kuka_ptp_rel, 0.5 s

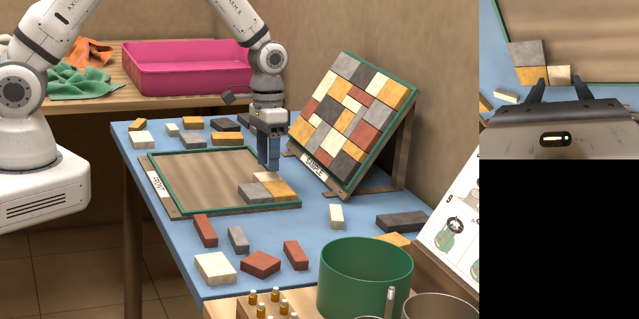R joints 33 32 110 -14 38 2, 471 -305 59, -5 -14 -99, 40 90 -15, 57. Torso joints 423. Camera -619 -1353 661, 64 67 -37, 73 -68 5

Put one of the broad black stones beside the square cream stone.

PTP_REL {A1 -11.15, A2 -0.94, A3 -0.65, A4 4.46, A5 2.45, A6 4.49}
GRIP(91.2)
